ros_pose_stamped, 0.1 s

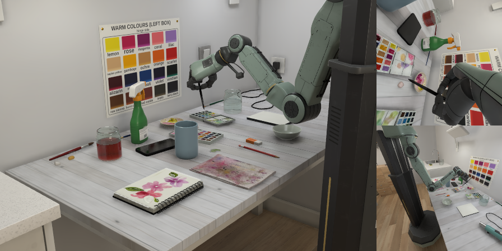R 611 279 168, 67 -1 -74, 1 100 0, 0, tips 22 43 129, 25 64 131, 8 53 82, -14 49 73. Base. Camera -1018 731 557, 92 -23 -31, -25 -97 -2
pose: {position: {x: 0.6111, y: 0.2785, z: 0.1677}, orientation: {x: 0.006, y: 0.933, z: -0.004, w: 0.359}}
gripper: {position: 0.0000}
thumb: {thumb_x: 0.0223, thumb_y: 0.0429, thumb_z: 0.1285}
index: {index_x: 0.0249, index_y: 0.0643, index_z: 0.1310}
middle: {middle_x: 0.0084, middle_y: 0.0526, middle_z: 0.0819}
ring: {ring_x: -0.0139, ring_y: 0.0493, ring_z: 0.0729}
base: {forward: 0.0000, left: 0.0000, turn_left: 0.000}

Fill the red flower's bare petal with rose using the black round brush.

pose: {position: {x: 0.5761, y: 0.3094, z: 0.1422}, orientation: {x: -0.006, y: 0.940, z: 0.001, w: 0.342}}
thumb: {thumb_x: 0.0224, thumb_y: 0.0452, thumb_z: 0.1281}
index: {index_x: 0.0251, index_y: 0.0618, index_z: 0.1296}
middle: {middle_x: 0.0082, middle_y: 0.0527, middle_z: 0.0818}
ring: {ring_x: -0.0139, ring_y: 0.0493, ring_z: 0.0730}
base: {forward: 0.0003, left: 0.0000, turn_left: 0.000}
